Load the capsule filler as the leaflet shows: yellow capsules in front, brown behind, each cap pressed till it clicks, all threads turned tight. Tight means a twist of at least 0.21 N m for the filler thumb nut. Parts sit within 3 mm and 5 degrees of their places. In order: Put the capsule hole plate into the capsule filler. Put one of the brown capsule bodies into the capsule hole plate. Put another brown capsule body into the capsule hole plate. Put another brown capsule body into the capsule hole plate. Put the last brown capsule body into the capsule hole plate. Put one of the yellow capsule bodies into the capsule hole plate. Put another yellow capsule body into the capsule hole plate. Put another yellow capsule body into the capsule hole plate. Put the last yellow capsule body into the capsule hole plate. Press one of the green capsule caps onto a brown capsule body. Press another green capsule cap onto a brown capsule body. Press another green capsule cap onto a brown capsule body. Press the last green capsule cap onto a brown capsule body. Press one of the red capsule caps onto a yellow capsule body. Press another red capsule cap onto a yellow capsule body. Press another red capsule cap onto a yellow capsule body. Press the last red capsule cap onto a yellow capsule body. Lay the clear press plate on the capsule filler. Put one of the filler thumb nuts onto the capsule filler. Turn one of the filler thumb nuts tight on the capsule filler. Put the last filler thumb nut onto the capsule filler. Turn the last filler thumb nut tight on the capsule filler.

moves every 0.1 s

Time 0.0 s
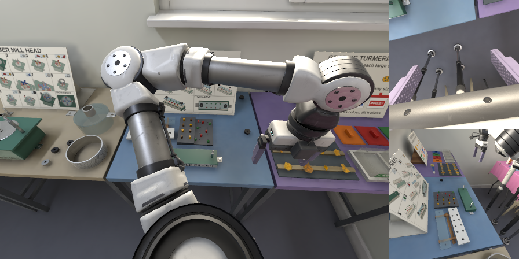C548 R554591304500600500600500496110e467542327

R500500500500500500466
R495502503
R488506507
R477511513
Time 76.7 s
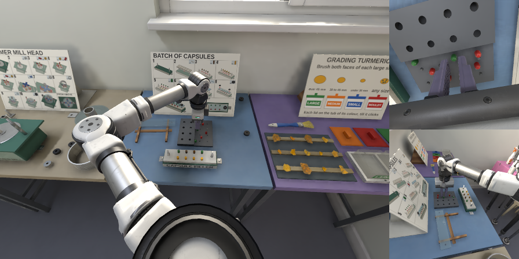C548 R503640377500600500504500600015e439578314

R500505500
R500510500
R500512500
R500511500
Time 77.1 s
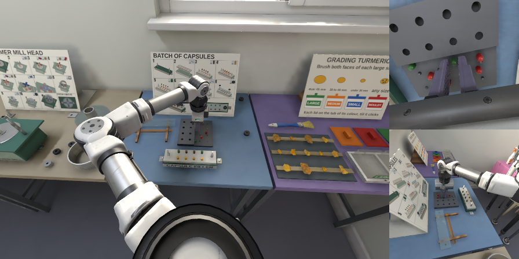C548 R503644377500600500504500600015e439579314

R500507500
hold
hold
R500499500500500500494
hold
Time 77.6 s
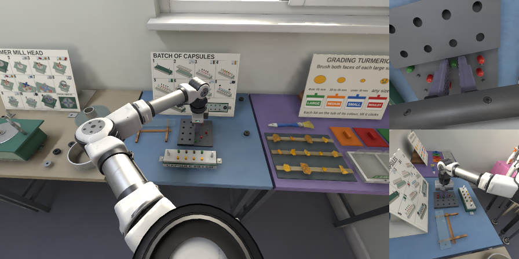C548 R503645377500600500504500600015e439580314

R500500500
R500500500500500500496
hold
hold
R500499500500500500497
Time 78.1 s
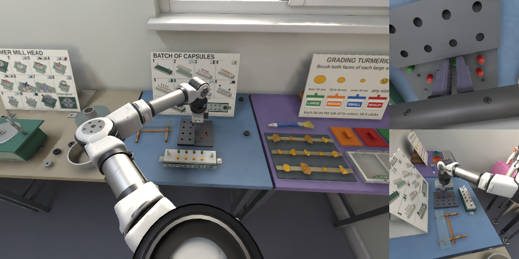C548 R503645377500600500504500600009e439580314

R500491499
R500481498
R498469495
R495461488
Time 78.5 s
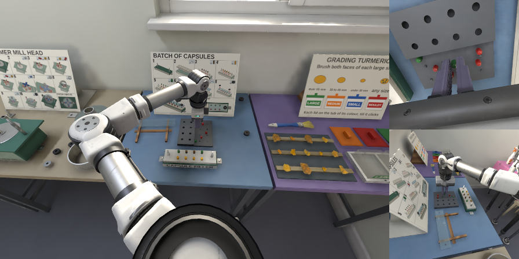C548 R502635376500600500504500600009e438576314

R491467472e481488481
R486480458
R483492451
R483499449
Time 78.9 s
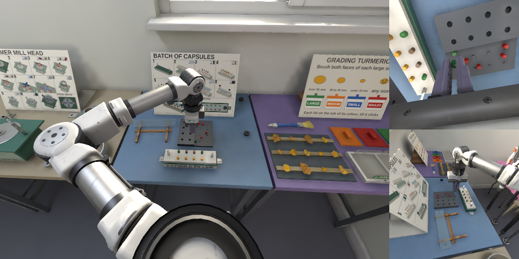C548 R497627358500600500504500600009e428572303

R484505449
R485510454
R490515470
R495518486
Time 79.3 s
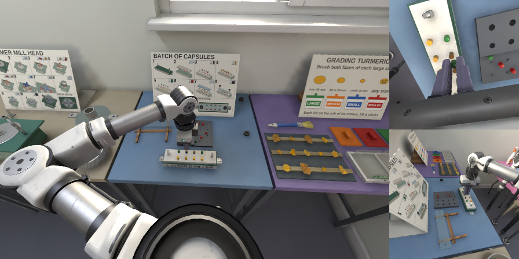C548 R492632342501600500504500600009e420574288

R499513495
R500505499500500500500
hold
hold
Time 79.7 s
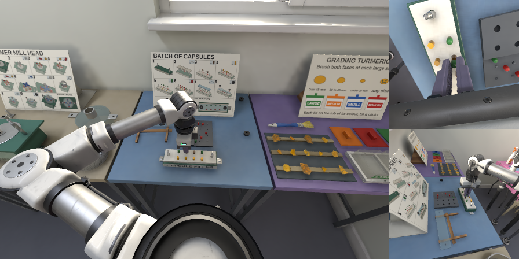C548 R491634341501600500504500600009e419576287

R500502500
R500505501
R500507501
R500507500
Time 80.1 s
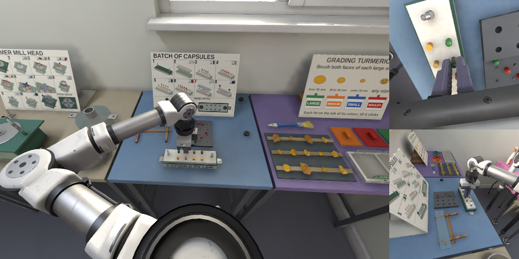C548 R491636341501600500504500600009e419576287

R500504500
hold
hold
R500504500
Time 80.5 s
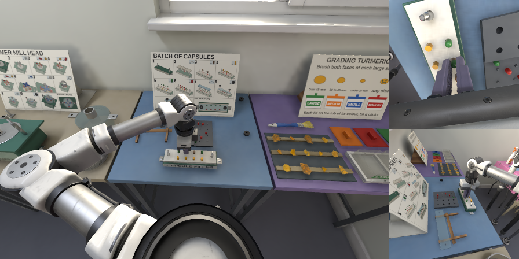C548 R491637341501600500504500600009e419577287

R500507500
R500508500
R500508500
hold
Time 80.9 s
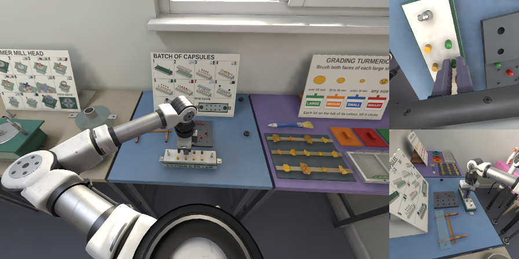C548 R492639342501600501504499600009e419578287

hold
R499507500
hold
hold
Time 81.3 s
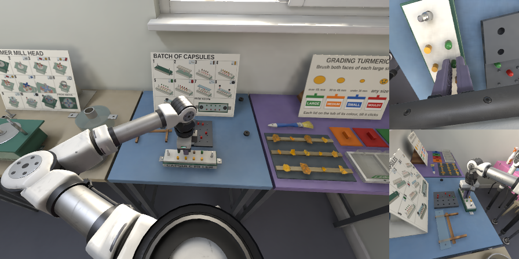C548 R491638342501600501504499600009e419578287

R500503500
R500500500500500500506
R500500500
hold
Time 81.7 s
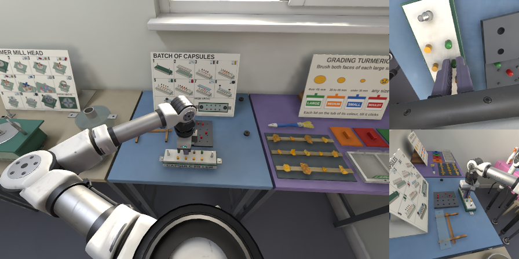C548 R492638341501600501504499600009e419577287

hold
hold
hold
R500499500
R500492500
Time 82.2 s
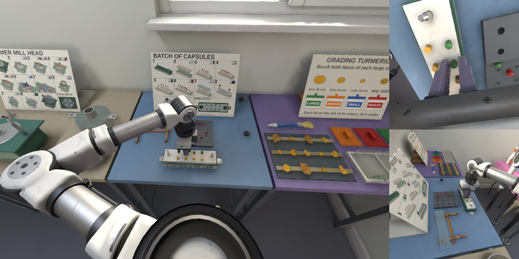C548 R492638341501600501504499600015e419577287

R501485502
R506479510e507493513
R513478521
R519486532
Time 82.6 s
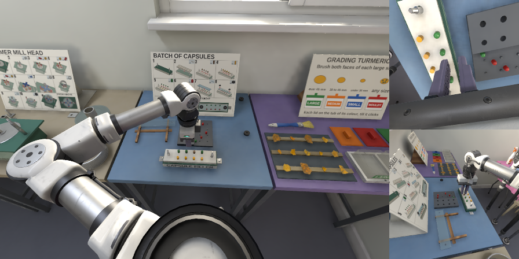C548 R495629348501600501504499600015e422574292

R522497538
R519514532
R512527522
R506528511
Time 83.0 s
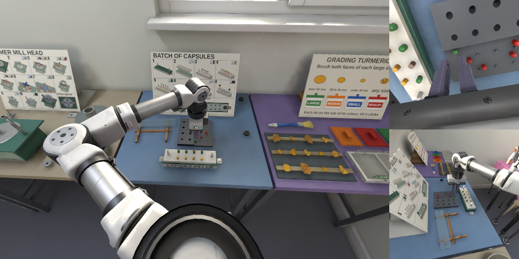C548 R502636360501600500504500600015e430575304

R502521503
R500511500
hold
hold
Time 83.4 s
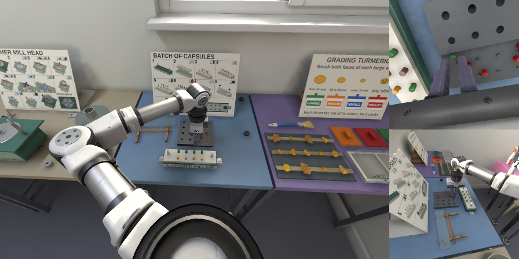C548 R502640360501600500504500600015e430578305

R500505500
R500510500
R500512500
R500511500
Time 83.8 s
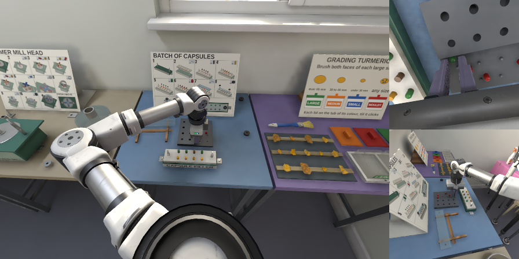C548 R502644360501600500504499600015e430580305

hold
R500502500
hold
R500500500500500500494
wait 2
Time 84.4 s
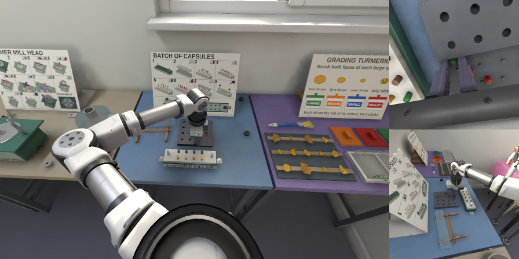C548 R502645360501600500504499600009e430580305

R500500500500500500497
hold
hold
R500496500500500500504
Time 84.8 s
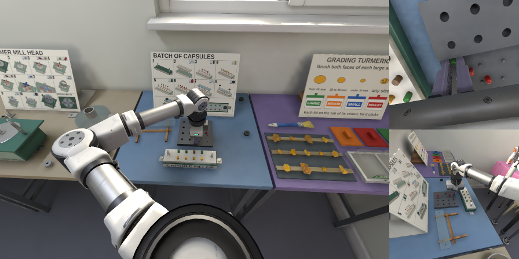C548 R502645360501600500504500600009e430580305

R500489500
R500478498
R500468496e499488499
R499465487
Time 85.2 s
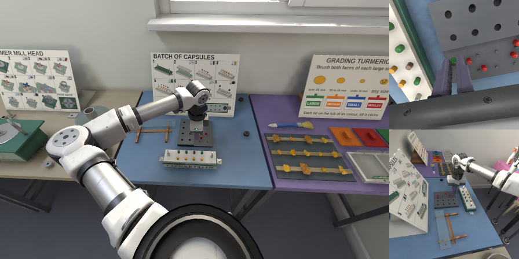C548 R502635359501600501504499600009e430578304

R499470473
R498483464
R497499461
R497512468
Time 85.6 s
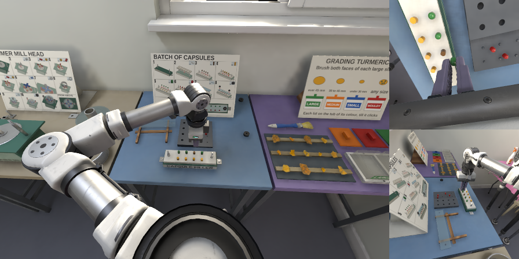C548 R501631344501600501504499600009e425574297

R499517483
R500513494
R500506498
hold
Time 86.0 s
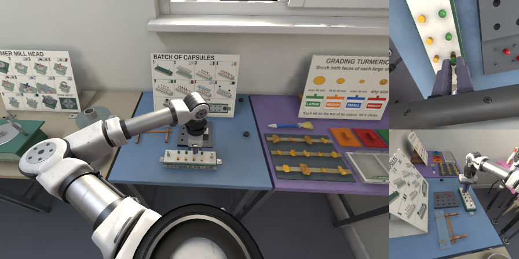C548 R501635341501600500504499600009e423577295

hold
hold
R500503501
R500505500
R500507500
